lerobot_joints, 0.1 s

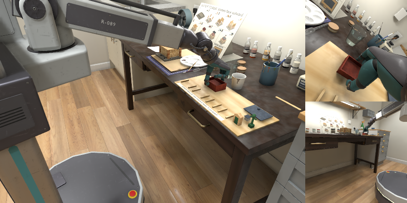R joints 28 73 87 13 -37 -20, 638 -268 797, 0 1 -100, 96 -27 0, 43, tips 15 5 122, 15 90 122, 7 36 87, -8 31 78, -19 32 70. Torso joints 667. Base. Camera -150 -777 1267, 53 65 -54, 77 -64 -2
{"j1.pos": 28.0, "j2.pos": 72.5, "j3.pos": 87.0, "j4.pos": 13.0, "j5.pos": -37.2, "j6.pos": -20.4, "grip.pos": 46, "thumb_x.pos": 15.4, "thumb_y.pos": 5.3, "thumb_z.pos": 121.8, "index_x.pos": 15.2, "index_y.pos": 90.1, "index_z.pos": 122.1, "middle_x.pos": 6.5, "middle_y.pos": 36.3, "middle_z.pos": 86.8, "ring_x.pos": -8.5, "ring_y.pos": 31.0, "ring_z.pos": 78.2, "little_x.pos": -18.5, "little_y.pos": 32.2, "little_z.pos": 70.5, "t1.pos": 667.2, "forward.pos": 0.0, "left.pos": 0.0, "turn_left.pos": 0.0}

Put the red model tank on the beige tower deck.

{"j1.pos": 28.1, "j2.pos": 72.4, "j3.pos": 86.9, "j4.pos": 13.1, "j5.pos": -37.0, "j6.pos": -20.5, "grip.pos": 46, "thumb_x.pos": 15.2, "thumb_y.pos": 5.6, "thumb_z.pos": 121.7, "index_x.pos": 15.4, "index_y.pos": 89.4, "index_z.pos": 122.0, "middle_x.pos": 6.5, "middle_y.pos": 36.5, "middle_z.pos": 86.2, "ring_x.pos": -8.6, "ring_y.pos": 31.1, "ring_z.pos": 77.6, "little_x.pos": -17.4, "little_y.pos": 32.7, "little_z.pos": 70.4, "t1.pos": 667.2, "forward.pos": 0.1, "left.pos": 0.2, "turn_left.pos": 0.0}
